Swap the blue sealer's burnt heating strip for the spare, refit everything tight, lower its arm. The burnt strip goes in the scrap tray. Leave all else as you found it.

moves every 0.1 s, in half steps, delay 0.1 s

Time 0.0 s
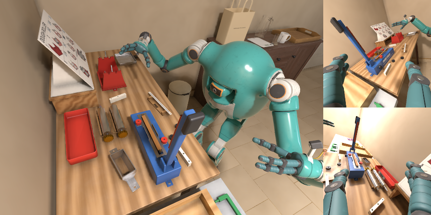C542 R473604457485507401410457511126t500425646i512574647m488574647e519659541 L582609327410507543542540582126t500575645i512426647m488426647e651662348

hold
R500494500 L500494500
R501482502e500484503 L501482502e516480500
R501466502498500501500e503468503 L501466502498500501500e523460502
R501454502e501456502 L501454502e520448501
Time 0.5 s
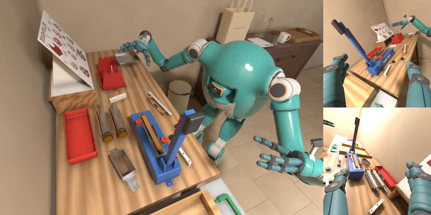C542 R473599457485506401410457511126t500425646i512574647m488574647e518655541 L583605327410506543542541581126t500575645i512426647m488426647e653657347

R501446502e497450503 L500444500e517442498
R501444502500500500500e495446504 L500444500500500500500e514442498
R500452500498500501500e500452503 L501450502498500501500e511448504
R500458500e504458502 L501458502e511452506
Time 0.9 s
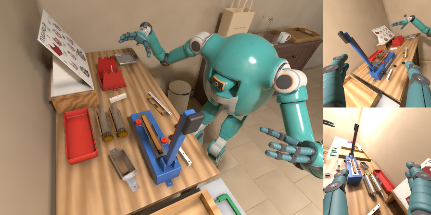C542 R473589457485505401411457512126t500425646i512574647m488574647e517647542 L583594327410506543542541581126t500575645i512426647m488426647e656647347

R501458502e506458500 L501460502e509452508
R501460502e507456502 L502460499e508450509
R501460502e508454503 L500458500500500500500e509448511
R500462500e510454502 L500460500e511448512
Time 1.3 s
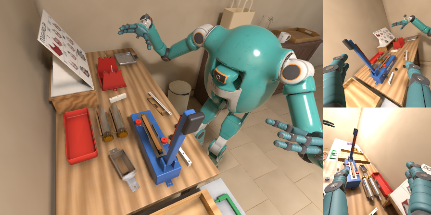C542 R473579457485505401411456512126t500425646i512574647m488574647e519637542 L583584328410506543541542581126t500575645i512426647m488426647e658636348

R500460500e510452505 L500462500e513446512
R499468498e512454508 L499470498e515448514
R496484498502500499500e518460508 L497486497502500499500e516454518
R496502495503500497500e514476509 L496504495503500497500e517472514
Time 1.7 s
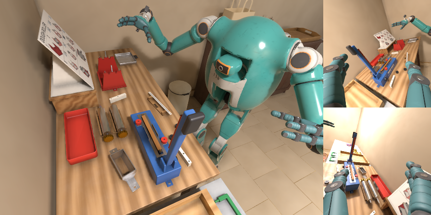C542 R473571457485505401411457512126t500425646i512574647m488574647e522625543 L583577327410505543541541581126t500575645i512426647m488426647e661622352

R496510495 L497510497502500496500
hold
R501492502500500500500
R501492502
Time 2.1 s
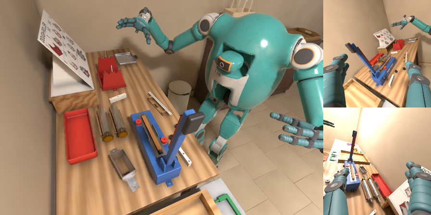C542 R473573457485506401410458511126t500425646i512574647m488574647e522624544 L582578327410507543542540581126t500575645i512426647m488426647e663621352

hold
B502502497
B505508490
B510514481
